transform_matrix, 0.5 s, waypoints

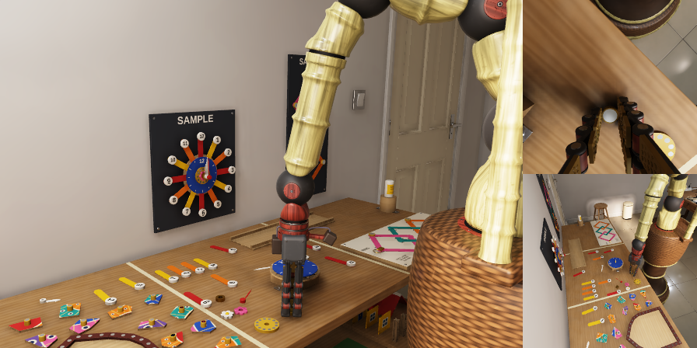R 375 253 21, 1 0 -100, -77 64 -1, 20. Base. Camera -316 890 527, 77 -61 -21, -62 -78 1
matrix: -0.636 -0.772 0.010 0.375 -0.772 0.636 0.003 0.253 -0.009 -0.006 -1.000 0.021; gripper: 0.020
base: 0.000 0.000 0.000

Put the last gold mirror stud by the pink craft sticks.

matrix: -0.635 -0.772 0.008 0.375 -0.772 0.635 0.000 0.223 -0.005 -0.006 -1.000 0.052; gripper: 0.017
